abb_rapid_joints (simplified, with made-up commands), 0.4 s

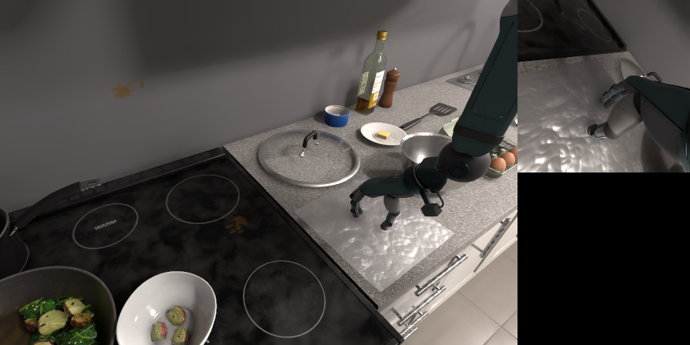R joints -18 67 113 -36 0, 511 164 10, -1 0 -100, 95 31 -1, 49, tips 15 14 125, 21 79 125, 4 78 125. Torso joints 905. Camera 235 643 518, 67 -42 -61, -52 -85 0
MoveAbsJ [-18.2,66.8,112.7,-36.2,0.1], v10, fine, tool0;
g_MoveTo 49.4;
Set_thumb [14.8,14.4,124.5];
Set_index [21.1,79.2,125.2];
Set_middle [4.2,78.4,125.0];
Set_torso [905.3];

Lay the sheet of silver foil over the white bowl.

MoveAbsJ [-18.1,67.2,112.4,-36.2,0.1], v10, fine, tool0;
g_MoveTo 49.8;
Set_thumb [15.4,14.8,124.4];
Set_index [21.1,79.7,125.6];
Set_middle [4.2,79.5,125.4];
